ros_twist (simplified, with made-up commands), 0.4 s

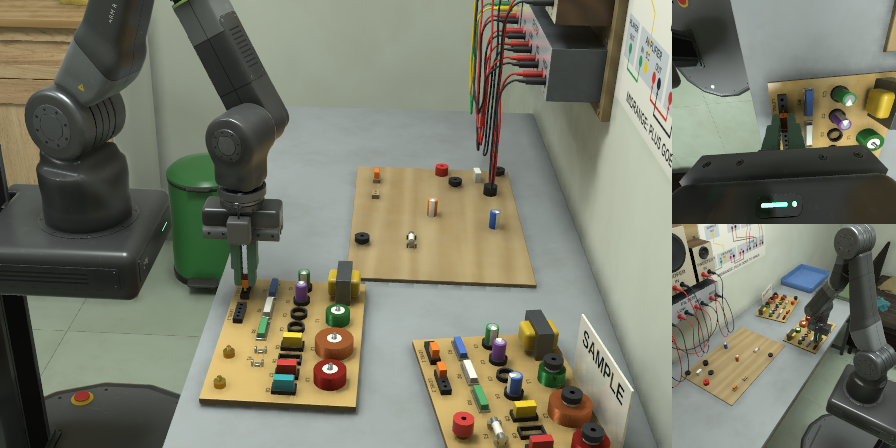R 356 -180 47, 0 0 -100, 100 0 0, 9. Base. Camera 565 -1333 735, -6 89 -46, 100 7 1

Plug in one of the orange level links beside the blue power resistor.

twist: {linear: {x: -0.001, y: 0.003, z: -0.002}, angular: {x: 0.00, y: 0.00, z: 0.00}}
gripper: {position: 0.007}
cmd_vel: {linear: {x: 0.000, y: 0.000}, angular: {z: 0.000}}
